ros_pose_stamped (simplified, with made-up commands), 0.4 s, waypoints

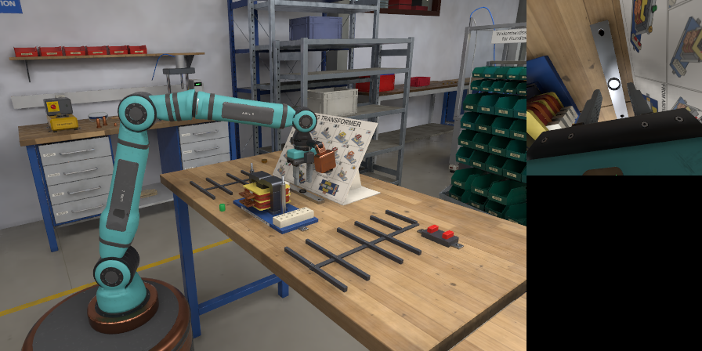R 584 -476 56, 0 0 -100, 96 -27 0, 46. Base. Camera -443 -1233 495, 70 65 -31, 67 -74 -3
pose: {position: {x: 0.5838, y: -0.4763, z: 0.0558}, orientation: {x: -0.798, y: -0.603, z: -0.001, w: 0.002}}
gripper: {position: 0.0458}
base: {forward: 0.0000, left: 0.0000, turn_left: 0.000}

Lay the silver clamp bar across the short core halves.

pose: {position: {x: 0.5836, y: -0.4770, z: 0.0138}, orientation: {x: -0.798, y: -0.603, z: -0.001, w: 0.002}}
base: {forward: 0.0000, left: -0.0002, turn_left: 0.000}
